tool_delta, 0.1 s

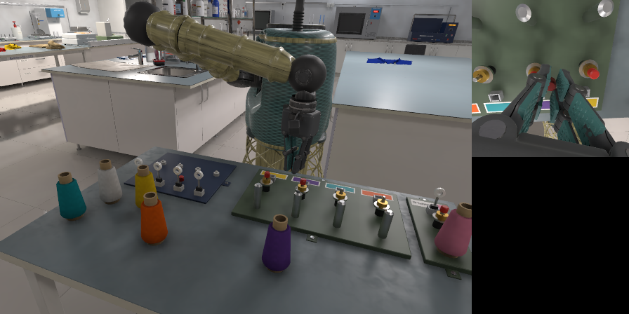R 166 342 691, -1 100 0, -76 -1 64, 11. Camera 455, 1 43 90, 100 -3 0

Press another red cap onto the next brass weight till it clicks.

R481449499501500500489
